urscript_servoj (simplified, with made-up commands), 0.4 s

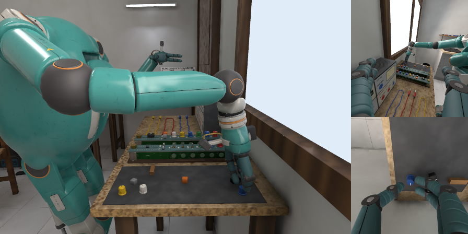R joints 55 53 -42 72 -115 78 108, 580 -353 35, 22 2 -98, -9 100 0, 21, tips 0 -19 145, 12 19 146, -12 19 146. L joints 19 38 37 111 -60 91 -128, 368 293 339, 29 -96 -7, -96 -29 4, 126, tips 0 75 145, 12 -74 147, -12 -74 147. Torso joints 486. Base. Camera 425 -809 314, -1 97 -25, 100 1 -2
right: servoj([0.9628, 0.9308, -0.7393, 1.2614, -2.0134, 1.3586, 1.8869])
right: rq_move(213)
right: set_thumb([0.000, -0.019, 0.145])
right: set_index([0.012, 0.019, 0.146])
right: set_middle([-0.012, 0.019, 0.146])
left: servoj([0.3327, 0.6673, 0.6450, 1.9355, -1.0431, 1.5940, -2.2348])
left: rq_move(0)
left: set_thumb([0.000, 0.075, 0.145])
left: set_index([0.012, -0.074, 0.147])
left: set_middle([-0.012, -0.074, 0.147])
set_torso([0.486])
set_base([0.000, 0.000, 0.0000])

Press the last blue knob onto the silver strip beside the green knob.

right: servoj([0.9445, 0.9159, -0.7469, 1.2525, -2.0364, 1.3336, 1.9259])
right: rq_move(212)
right: set_thumb([0.000, -0.019, 0.146])
right: set_middle([-0.012, 0.019, 0.147])
